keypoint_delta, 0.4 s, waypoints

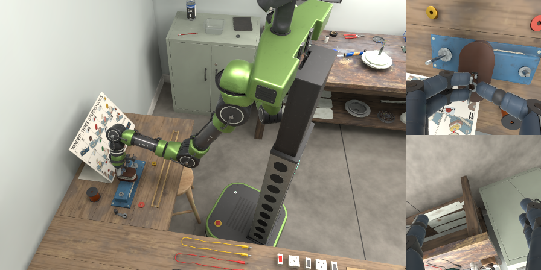R 359 1327 1489, 4 91 40, -92 -13 38, 126, tips 0 -75 146, 12 74 147, -12 74 147. L -398 1254 865, 2 99 17, -14 17 -98, 5, tips 0 12 128, 12 -10 130, -12 -11 130. Base. Camera 2175, 0 76 65, 100 1 0

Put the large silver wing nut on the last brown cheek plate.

R500500500500500500500500500i500500500m500500500 L498512500498498511496499500t500497499i500504498m500505498 B500500500
